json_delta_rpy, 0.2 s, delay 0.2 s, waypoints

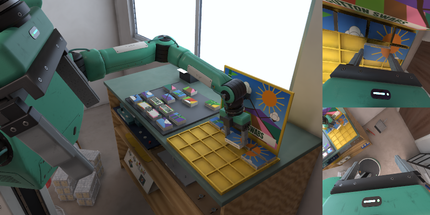R 409 -299 520, 34 19 -92, 30 -95 -8, 110. L 685 284 69, 16 0 -99, 67 -74 11, 74. Base. Camera 537 -505 673, -15 84 -51, 99 15 -5

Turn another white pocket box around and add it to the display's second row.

{"right": {"position": {"x": -0.6, "y": 0.4, "z": 0.2}, "rotation": {"roll": -0.1, "pitch": 0.1, "yaw": -0.8}}, "left": {"position": {"x": 8.0, "y": -1.4, "z": -1.3}, "rotation": {"roll": 0.0, "pitch": -0.4, "yaw": -2.5}, "grip": 0.66}, "base": {"forward": -0.2, "left": -0.2, "turn_left": 0.0}}
